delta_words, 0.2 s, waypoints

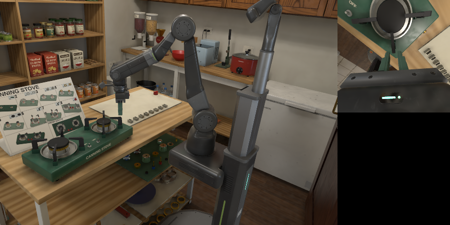R -215 574 1220, -1 100 0, -22 0 98, 19. Base. Camera 732, 3 42 91, 100 -7 0

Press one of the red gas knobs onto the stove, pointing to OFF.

R up 11 near 1 tipaway 0 B500500500
